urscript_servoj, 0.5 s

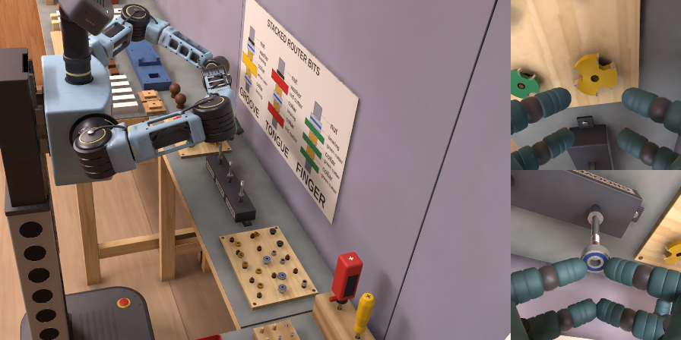R joints 104 5 -101 87 91 -73 -29, 476 82 128, 24 10 -96, -37 93 0, 11, tips 19 -14 109, 19 13 109, -19 7 108, -19 -6 108. L joints 109 52 -122 100 -72 66 33, 480 221 62, -2 -18 -98, 99 -13 0, 34, tips 19 26 110, 19 -25 109, -19 -25 109, -19 25 109. Torso joints 653. Base. Camera 6 -1347 1044, 31 76 -57, 94 -32 9
servoj([1.8146, 0.0883, -1.7652, 1.5239, 1.5863, -1.2784, -0.5097]) # right
rq_move(230) # right
set_thumb([0.019, -0.014, 0.109]) # right
set_index([0.019, 0.013, 0.109]) # right
set_middle([-0.019, 0.007, 0.108]) # right
set_ring([-0.019, -0.006, 0.108]) # right
servoj([1.9093, 0.9090, -2.1246, 1.7490, -1.2562, 1.1593, 0.5734]) # left
rq_move(177) # left
set_thumb([0.019, 0.026, 0.110]) # left
set_index([0.019, -0.025, 0.109]) # left
set_middle([-0.019, -0.025, 0.109]) # left
set_ring([-0.019, 0.025, 0.109]) # left
set_torso([0.653])
set_base([0.000, 0.000, 0.0000])

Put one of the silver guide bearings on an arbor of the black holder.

servoj([1.7936, 0.0610, -1.7890, 1.4945, 1.5740, -1.2925, -0.4047]) # right
rq_move(255) # right
set_thumb([0.019, -0.011, 0.108]) # right
set_index([0.019, 0.009, 0.107]) # right
set_middle([-0.019, 0.005, 0.108]) # right
set_ring([-0.019, -0.005, 0.107]) # right
